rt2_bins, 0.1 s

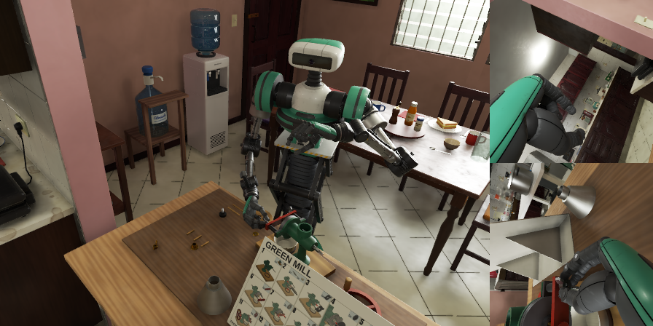R 548 11 141, 39 92 1, 83 -34 -44, 8, tips 16 33 124, 24 56 125, 6 57 125, -10 43 56, -22 42 51. L 539 88 484, 67 -47 -57, -8 72 -69, 13, tips 15 -27 124, 15 -66 126, 7 -43 74, -10 -40 66, -22 -39 59. Base. Camera 1519 350 1026, -78 -35 -52, -43 90 4

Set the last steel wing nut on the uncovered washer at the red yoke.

0 127 128 129 138 150 130 255 128 128 128 128 128 128 128 128 128 128 128 128 128 128 128 128 128 128 128 128 128 222 128 128 128 128 128 128 128 128 128 128 128 128 128 128 128 128 128 128
